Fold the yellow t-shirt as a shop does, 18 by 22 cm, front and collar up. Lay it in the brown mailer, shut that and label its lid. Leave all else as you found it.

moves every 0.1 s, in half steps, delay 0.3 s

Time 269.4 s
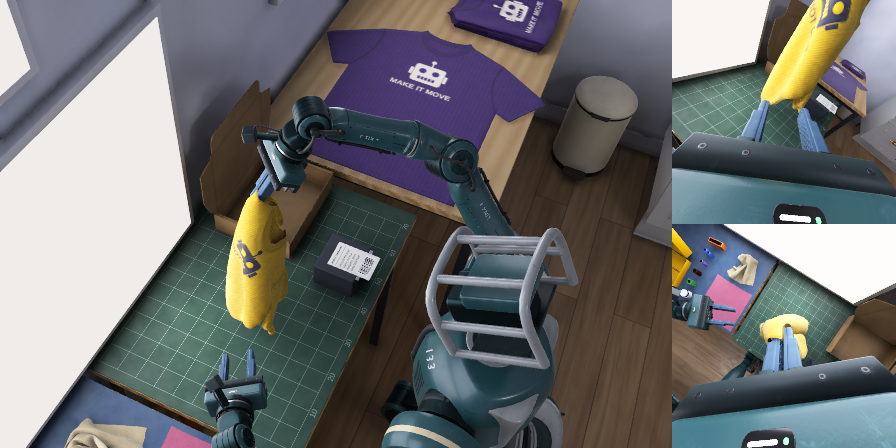C552 R473770472454587484467499594003e566753490 L467831423496529596597480510041e504833306

R502504508488534495500 L511500521505496506500
R504502507488534495500e498502501 L510500520505494506500
R504502507488536495500 L510500520507494505500
R504504507490536494500 L508502521507496505500
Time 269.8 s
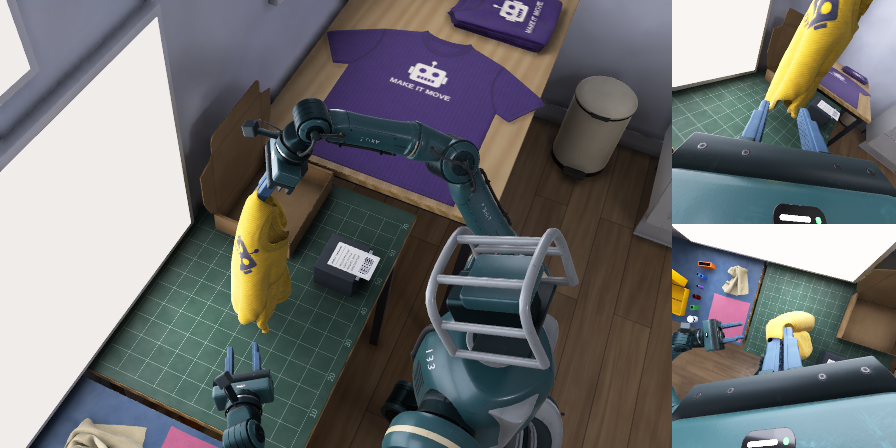C552 R474771474455589489492508599003e566753489 L469831427492523597598484512038e503835307

R504502507490536494500 L509502522507496505500
R503502505490534494500e496504500 L510500520508496507500e493502508
R503504505488534495500 L510502520506496508500
R504504507488536495500 L510502520505496506497
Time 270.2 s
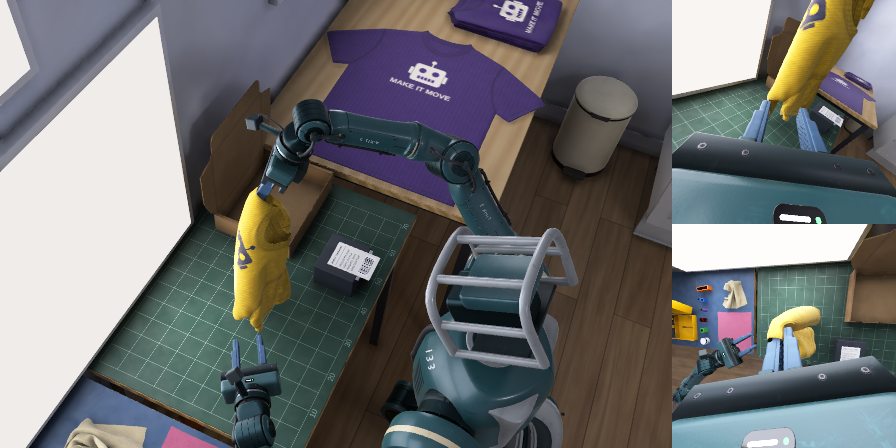C552 R474772475457590493518516597002e566753489 L471832432487518598598487515038e502836308

R505502506490536494500 L511502521507496505500
R504502504490534494500 L510500520507496505500
R503504505488534495500 L510502520505496506500
R504504507488536495500 L510502520505496506500e499536521
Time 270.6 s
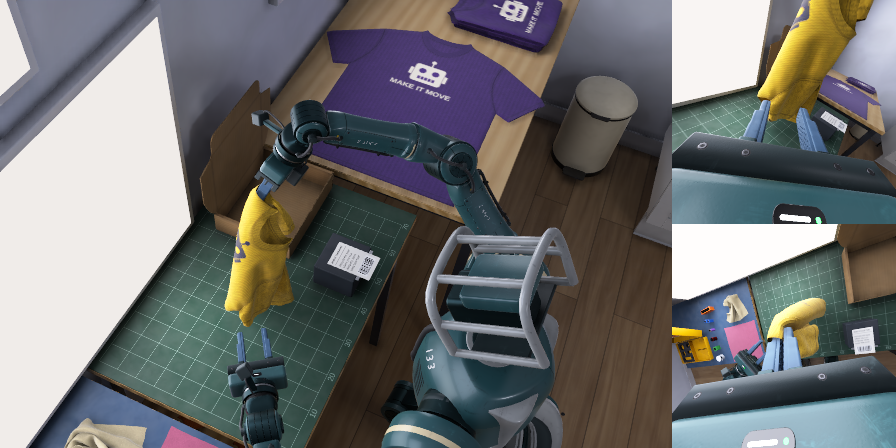C552 R475772477459591497543522588002e565753488 L473832436484513598598491518035e501838311

R505502506491534496500e491508500 L510500520507496505500e502536521
R504502504491530496500e489508505 L509502518507496505500e504540522
R503502505491528496500 L506502517504496504500e507538523
R502502504491528496500 L505502515504496504500e507538523
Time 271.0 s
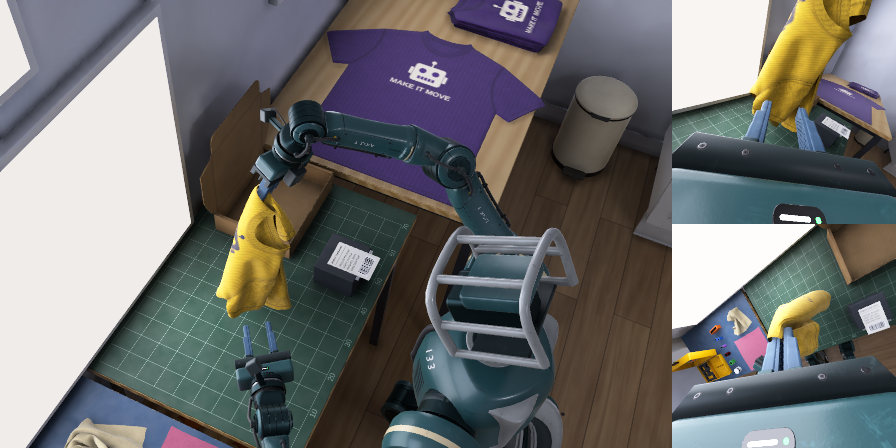C552 R476773478463593499564526572003e564753486 L475832440480507598598495520035e501845315

R504502503494524496500 L506500513504498504500e508534521
R504504503494522496500 L506500513504498504500e507530519
R504500503494518496500 L506500513504498503500
R502500504494518496500 L505500511504498503500
